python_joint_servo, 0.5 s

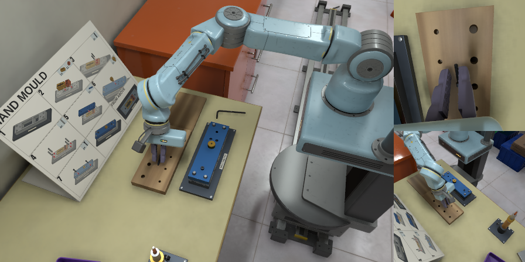R joints -1 84 85 77 127 -77 -1, 558 429 785, -6 38 -92, 99 15 0, 12. Torso joints 428. Camera 289 852 1520, 21 -58 -79, -95 -33 -1
arm.servo_j([-0.023, 1.468, 1.484, 1.344, 2.222, -1.352, -0.021])
arm.gripper.move(0.012)
torso.move(0.428)

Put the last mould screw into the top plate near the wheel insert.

arm.servo_j([0.083, 1.521, 1.553, 1.430, 2.184, -1.231, -0.079])
arm.gripper.move(0.021)
